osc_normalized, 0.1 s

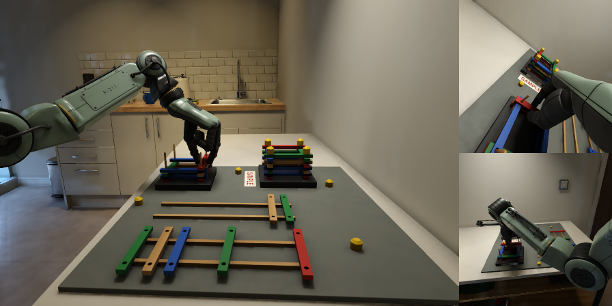R 552 367 71, 0 -1 -100, 99 -14 0, 3, tips 20 41 149, 22 71 150, 8 54 76, -14 51 68. Base. Camera 605 -366 284, 2 96 -26, 100 -3 -2

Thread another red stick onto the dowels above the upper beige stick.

[0.000, 0.000, 0.000, 0.000, 0.000, 0.000, 0.94, 0.000, -0.009, 0.002, -0.001, 0.007, 0.002, 0.000, 0.000, 0.000, 0.000, 0.000, 0.000, 0.000, 0.000, 0.000]
